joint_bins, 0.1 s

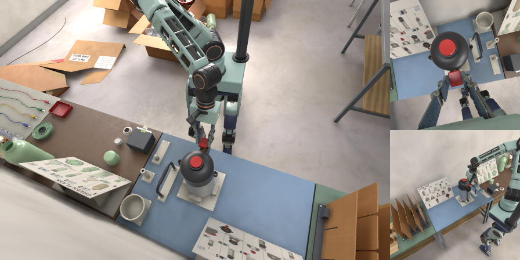R joints 63 38 94 124 122 -58 65, 455 56 351, 26 -3 -96, -11 -99 0, 35. Torso joints 442. Base. Camera 809 174 1071, -47 -20 -86, -24 97 -9

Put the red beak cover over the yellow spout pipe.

128 128 128 128 128 128 128 48 128 128 128 128
